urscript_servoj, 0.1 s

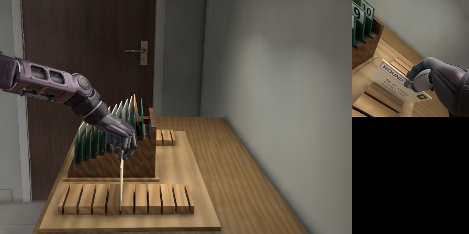R joints 106 60 -121 109 -128 46 -109, 544 -235 146, 7 6 -100, 100 -2 7, 0, tips 13 34 104, 19 45 105, 5 46 105, -9 36 47, -18 35 43. Torso joints 653. Base. Camera 574 -1237 521, 10 96 -26, 100 -9 4
servoj([1.8529, 1.0415, -2.1174, 1.9101, -2.2257, 0.8053, -1.9002])
rq_move(255)
set_thumb([0.013, 0.034, 0.104])
set_index([0.019, 0.045, 0.105])
set_middle([0.005, 0.046, 0.105])
set_ring([-0.009, 0.036, 0.047])
set_little([-0.018, 0.035, 0.043])
set_torso([0.653])
set_base([0.000, 0.000, 0.0000])

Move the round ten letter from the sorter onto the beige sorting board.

servoj([1.8383, 1.0316, -2.1181, 1.9131, -2.2501, 0.8149, -1.8810])
set_thumb([0.014, 0.045, 0.100])
set_index([0.018, 0.038, 0.102])
set_middle([0.005, 0.041, 0.103])
set_ring([-0.009, 0.035, 0.047])
set_base([0.000, 0.000, -0.0001])
